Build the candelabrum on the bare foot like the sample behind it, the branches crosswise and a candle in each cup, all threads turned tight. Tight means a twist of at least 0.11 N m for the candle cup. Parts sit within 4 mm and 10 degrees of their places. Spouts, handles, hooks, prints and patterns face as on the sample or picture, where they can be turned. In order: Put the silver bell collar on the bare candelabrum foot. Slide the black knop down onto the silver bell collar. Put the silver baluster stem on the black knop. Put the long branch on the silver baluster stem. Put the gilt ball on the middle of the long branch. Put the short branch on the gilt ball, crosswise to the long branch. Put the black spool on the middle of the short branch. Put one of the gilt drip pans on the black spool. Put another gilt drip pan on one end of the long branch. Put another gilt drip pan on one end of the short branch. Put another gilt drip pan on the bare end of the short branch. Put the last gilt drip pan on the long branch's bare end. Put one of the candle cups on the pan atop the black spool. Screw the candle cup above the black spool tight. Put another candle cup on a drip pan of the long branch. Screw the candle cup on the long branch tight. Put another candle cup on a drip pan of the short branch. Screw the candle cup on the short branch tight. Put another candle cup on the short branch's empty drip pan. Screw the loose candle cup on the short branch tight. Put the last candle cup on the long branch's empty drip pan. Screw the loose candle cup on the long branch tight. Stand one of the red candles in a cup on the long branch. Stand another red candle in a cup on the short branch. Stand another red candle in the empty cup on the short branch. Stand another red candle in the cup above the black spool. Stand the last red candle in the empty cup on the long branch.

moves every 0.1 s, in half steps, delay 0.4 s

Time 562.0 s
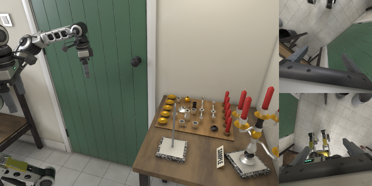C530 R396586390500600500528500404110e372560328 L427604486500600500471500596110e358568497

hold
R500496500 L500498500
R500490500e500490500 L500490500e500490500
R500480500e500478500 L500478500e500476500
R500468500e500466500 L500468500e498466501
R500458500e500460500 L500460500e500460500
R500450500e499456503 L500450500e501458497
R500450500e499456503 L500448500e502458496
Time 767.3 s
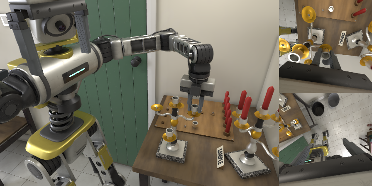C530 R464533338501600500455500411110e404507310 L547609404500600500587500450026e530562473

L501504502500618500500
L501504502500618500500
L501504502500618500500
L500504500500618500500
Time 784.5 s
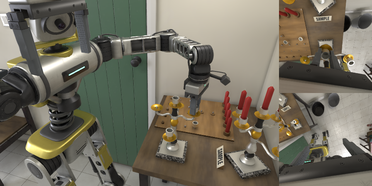C530 R464533338501600500455500411110e404507309 L547610403500600500435500424026e530563473

L501506502500616500500e499498503
L501506502500616500500
L501506502500616500500
L501506502500616500500
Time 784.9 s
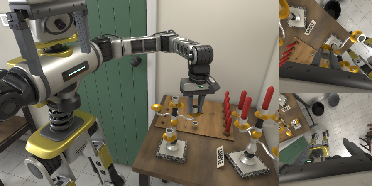C530 R464533338501600500454500411110e404507309 L547610403500600500401500511026e530564473

L501506502500618500500
L501506502500618500500
L501506502500618500500
L500506500501618502500
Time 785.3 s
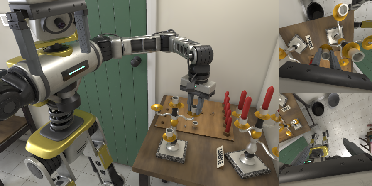C530 R463533338501600500455500411110e404506309 L547610403500600500435500576026e530563473

L498504501500618500500
L498502501500618500500e501496502
L501502502500610500504
L502502499500570500500
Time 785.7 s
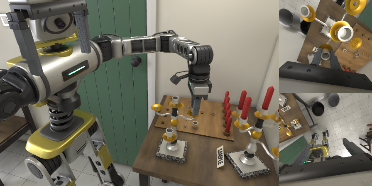C530 R464533338501600500455500411110e404506309 L547610404500600500515500599027e530564473

L502502499500528500500
hold
hold
hold
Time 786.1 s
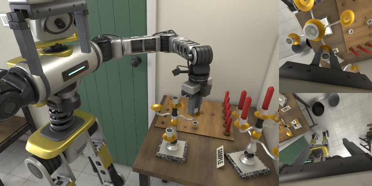C530 R464533338501600500454500411110e404506309 L547611404500600500583500555026e530564473

L500502500500500500504
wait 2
L500500500500486500510
L501496502500466500508
L500496500500434500500
L500496500500408500500
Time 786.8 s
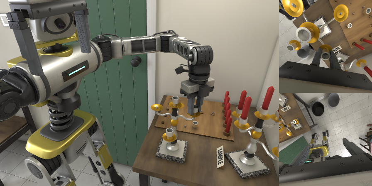C530 R464533338501600500455500411110e404506309 L547611404500600500589500545026e530564473

L500500500500396500500
Re500502500 L500500500500394500500e500494500
L500500500500394500500
L500498500500392500500
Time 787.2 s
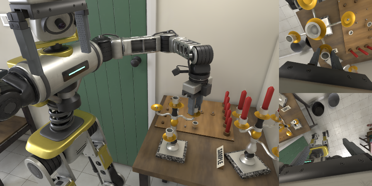C530 R464533338501600500455500411110e404506309 L547610404500600500568500573034e530564473

L500500500500392500500
L500502500500398500500
L500500500500418500500
L500500500500442500500
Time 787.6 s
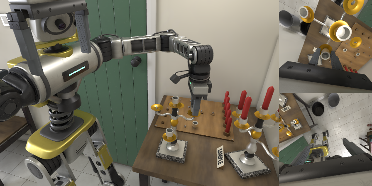C530 R464533338501600500454500411110e404507309 L547610404500600500497500600034e530563473

L500500500500468500500
hold
hold
L500502500500544500487
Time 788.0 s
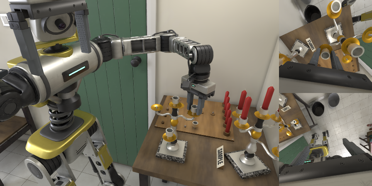C530 R464533338501600500455500411110e404507309 L547610404500600500435500576034e530563473

L500502500500586500500
L500504500500602500500e497496499
L500506500500602500500
L500504500500602500493
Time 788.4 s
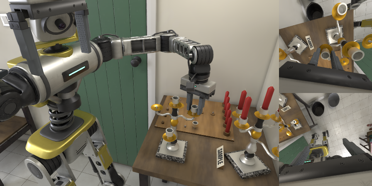C530 R464533338501600500455500411110e404507309 L547610404500600500431500572034e530563473

L500504500500604500504
L498502501500606500500
L500502500500604500500
L501502502500604500500
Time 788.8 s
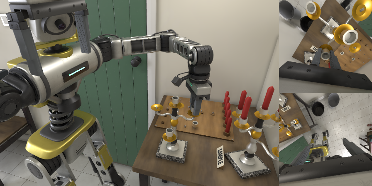C530 R464533338501600500454500411110e404507309 L547611404500600500497500600026e530563473

L500502500500598500500
L500502500500562500500
L500502500500524500500
hold
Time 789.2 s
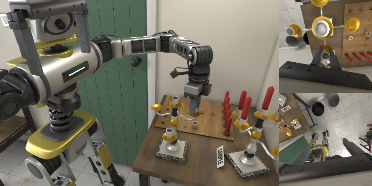C530 R464533338501600500455500411110e404507309 L547611404500600500567500574027e530564473

hold
L502502499500500500514
hold
L500502500
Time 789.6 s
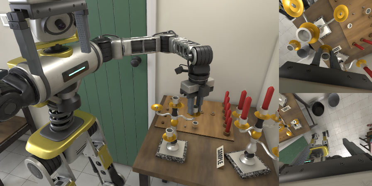C530 R464533338501600500455500411110e404507309 L547611404500600500589500545026e530564473

hold
L500496500
L500478500
L501456502500498500500
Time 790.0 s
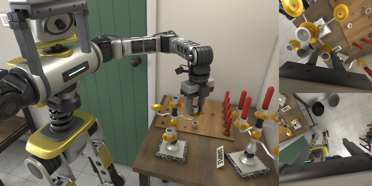C530 R464533338501600500455500411110e404507309 L547611404500600500589500545040e530564473

L505444511500484500500e497468507
L509446525500468500500e494472518
L516470549500456500500e490488534
L523500568500446500500e482500555
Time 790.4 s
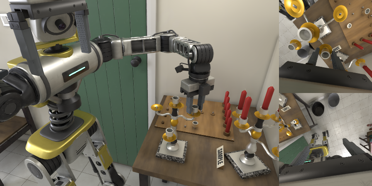C530 R464533338501600500455500411110e404507309 L547608404500600500589500545040e530564473

L530538583500430500500
L533566588500416500500
L532590582501406502500
L528602572500402500500
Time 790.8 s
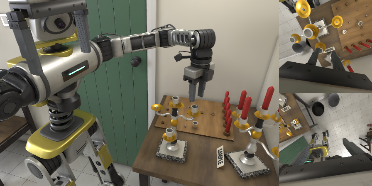C530 R464533338501600500455500411110e404506309 L549599411500600500575500566040e528559477

L524610562500402500500
L521614553500406500500
L519614542500412500500
L515608533502422499500
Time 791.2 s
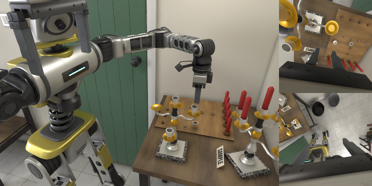C530 R464533338501600500455500411110e404507309 L556615429500600500521500598040e523564491

L510586524502442499500
L506562517499462498500
L504538510499480498500
L504522507500492500500
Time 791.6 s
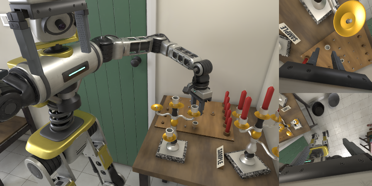C530 R464533338501600500455500411110e404507309 L560639440499600500455500589040e519571497

L503510501500498500500
L500504500
hold
hold
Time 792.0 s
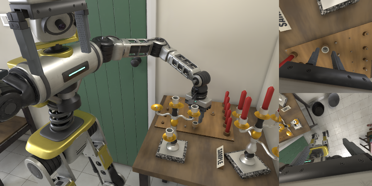C530 R464533338501600500455500411110e404507309 L562651443500600500434500575040e518576497

hold
L500512500
L500526500
L499532498e505506490
L500530500
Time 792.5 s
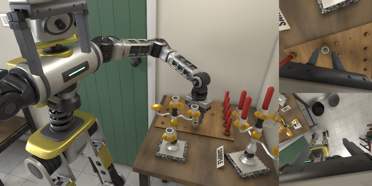C530 R464533338501600500455500411110e404507309 L562652443500600500433500575040e518577497

L502524499
L500518500
L500510500
hold
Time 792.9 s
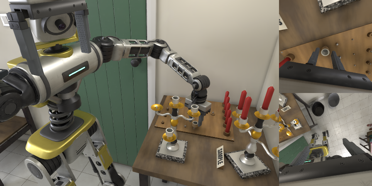C530 R464533338501600500455500411110e404507309 L562657443500600500433500575040e519578496

hold
L500500500500500500481
hold
hold
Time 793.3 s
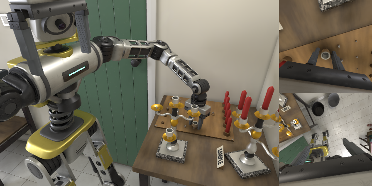C530 R464533338501600500455500411110e404507309 L562661443500600500433500575040e519579495

hold
hold
L500500500500500500494
hold
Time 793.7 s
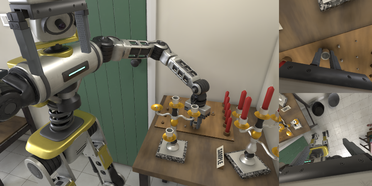C530 R464533338501600500455500411110e404507309 L562661443500600500433500575026e519579495

hold
L500480500500494500500
L499456498500484500500
L496428498500464500500
L493408497500444500500
L485394495500430500500
L477388489500420500500
L464388484500412500500
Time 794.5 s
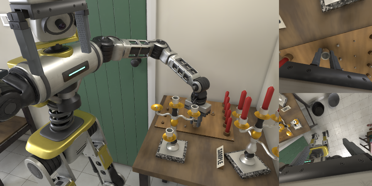C530 R464533338501600500455500411110e404507309 L562657443500600500429500571026e519577496

L454394479501408502500
L443404472499406503500e501470502
L432412467498406501500
L421424459500404500500
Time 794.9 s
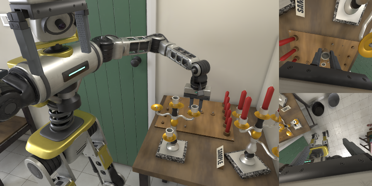C530 R464533338501600500455500411110e404507309 L559635442500600500404501529026e517571500

L412438453501406502500
L405456446501408502500
L403470442499412503500
L408486442498420501500e527482455
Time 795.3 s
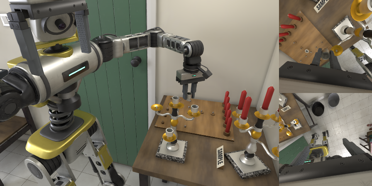C530 R464533338501600500455500411110e404507309 L547613436500600500407500462026e516565502

L417502445498432501500
L435512456499450503500
L457514468499466503500
L476512480500478500500
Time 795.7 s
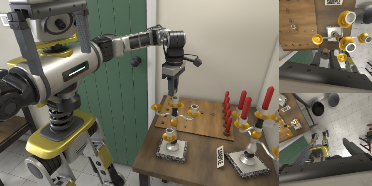C530 R464533338501600500455500411110e404507309 L527603425501600500452500412026e520562496

L485510488500486500500
L493506493
hold
hold
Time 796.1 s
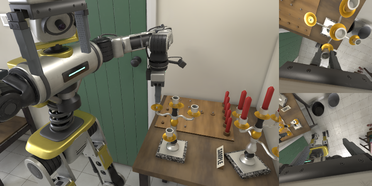C530 R464533338501600500455500411110e404507309 L513604416500600500488500401026e525560486

hold
hold
L507506503
L512512504
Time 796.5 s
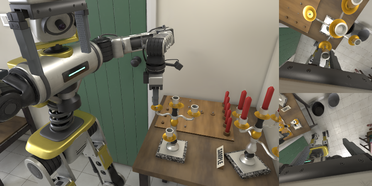C530 R464533338501600500455500411110e404507309 L511606414500600500495500400026e526560484

L509518504
L503522501
hold
L500506500
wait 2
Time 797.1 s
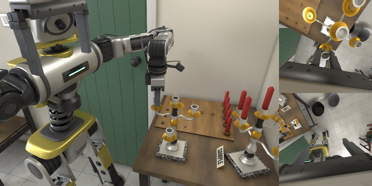C530 R464533338501600500455500411110e404507309 L513608415500600500495500400026e526562485

L502504499500546500500
L502504499500594500500
L500504500500612500500
L500504500500614500500e500502500
L500504500500614500500
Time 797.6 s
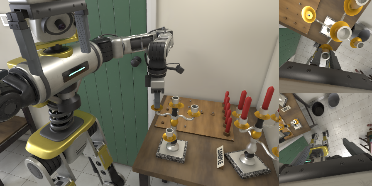C530 R464533338501600500455500411110e404507309 L513609415500600500495500400026e526562486

L500504500500614500500
L500504500500616500500
L500504500500616500500e501502502
L500504500500614500500
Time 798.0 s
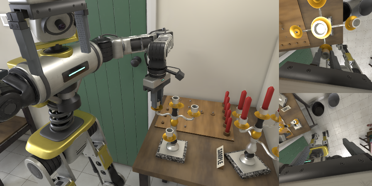C530 R464533338501600500455500411110e404507309 L513610415500600500428500430026e526563485

L500504500500614500500
L500504500500616500500
L501504502500616500500
L501504502500614500500e499500498
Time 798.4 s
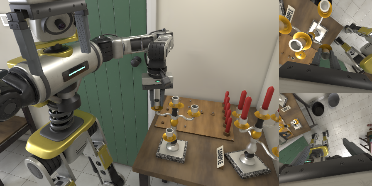C530 R464533338501600500454500411110e404507309 L512610415500600500400500507026e526564485

L501504502500614500500
L501504502500614500500
L503504501500614500500
L503504501500616500500
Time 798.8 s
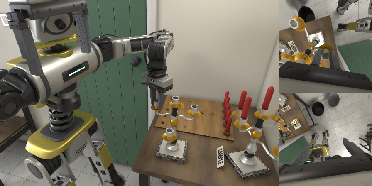C530 R464533338501600500455500411110e404507309 L512610415500600500439500579026e526565485

L503504501500616500500e500500500
L503504501500614500500
L503504501500614500500
L503504501500614500500
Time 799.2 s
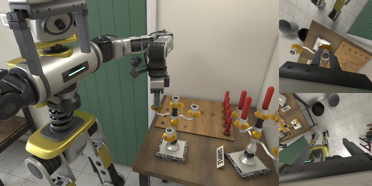C530 R464533338501600500455500411110e404507309 L512610415500600500517500599026e526566485

L502504499500604500510
L502502499500552500508
L502500499500490500500e500494500
L500498500500436500500e499490503
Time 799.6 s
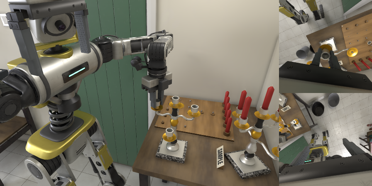C530 R463533338501600500455500411110e404507309 L512610415500600500585500553026e526566485

L500498500500400500500
L500500500500386500500
L500500500500384500500
L500500500500384500500
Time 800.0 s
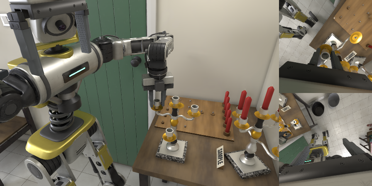C530 R464533338501600500455500411110e404507309 L513610415500600500598500517034e526567485

L500500500500382500500e500490500
L500500500500382500500
L500500500500384500500
L500500500500384500500
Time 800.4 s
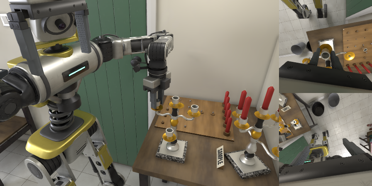C530 R464533338501600500454500411110e404507309 L513610415500600500557500582034e526566485

L499500498500384500500
L499500498500382500500
L500500500500382500500e500494504
L500500500500384500500
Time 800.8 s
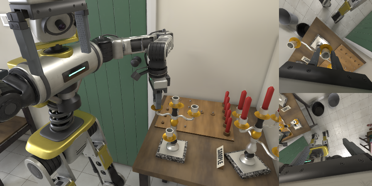C530 R464533338501600500454500411110e404507309 L513610415500600500475500597034e526565485

L500500500500384500500
L500500500500384500500
L500500500500382500500e498492501
L500500500500382500500
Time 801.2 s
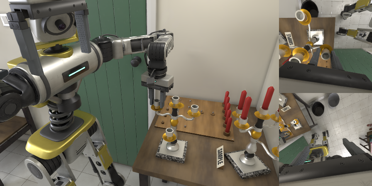C530 R464533338501600500455500411110e404507309 L513610415500600500410500543034e526564485

L500500500500384500500
L500500500500384500500
L500500500500382500500
L500500500500382500500e499494503
